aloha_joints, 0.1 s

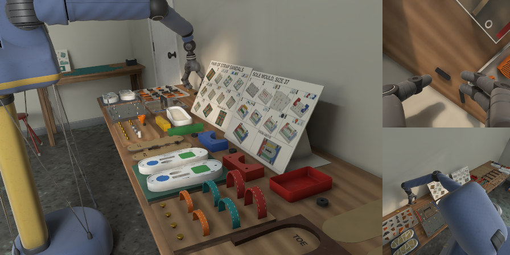R joints 89 12 -110 61 -68 6 24, 961 -35 49, 6 3 -100, -47 88 0, 61, tips 0 -42 168, 15 40 169, -15 41 170. Torso joints 784. Base. Camera -34 -1858 474, 43 84 -32, 87 -48 -9
[1.546, 0.203, -1.924, 1.066, -1.180, 0.113, 0.412, 0.40, 0.000, -0.042, 0.168, 0.015, 0.040, 0.169, -0.015, 0.041, 0.170, 0.784, 0.000, 0.000, 0.000]

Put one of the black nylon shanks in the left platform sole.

[1.527, 0.187, -1.933, 1.017, -1.166, 0.120, 0.385, 0.40, 0.000, -0.043, 0.168, 0.015, 0.040, 0.169, -0.015, 0.041, 0.170, 0.784, 0.000, 0.000, 0.000]
